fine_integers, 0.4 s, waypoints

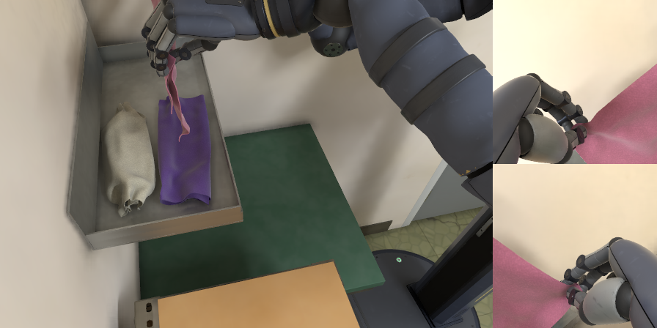R 676 -353 545, 54 -9 -84, 84 -3 54, 0, tips 15 51 120, 26 56 126, 4 57 126, -13 51 122, -28 53 109. L 688 -134 544, 48 -26 -84, -79 29 -54, 0, tips 18 -46 121, 23 -58 126, 5 -56 125, -13 -51 122, -28 -53 109. Camera 713 286 818, -18 -62 -76, -96 28 -1
67630,-35251,54453,19169,18215,4721,0,1535,5080,12010,2640,5635,12552,427,5709,12557,-1258,5118,12172,-2800,5253,10908,68781,-13431,54402,-15604,23010,-7335,0,1763,-4595,12132,2299,-5820,12573,484,-5604,12511,-1267,-5098,12181,-2787,-5310,10939

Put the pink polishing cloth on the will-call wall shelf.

71296,-36581,52688,19823,18394,3781,0,1928,7181,10796,1995,3851,11740,404,4718,12047,-1258,5111,12173,-2791,5297,10909,72408,-14792,52679,-15862,23881,-6662,0,1944,-7021,10798,1994,-3868,11739,480,-4662,12056,-1268,-5092,12182,-2779,-5306,10940
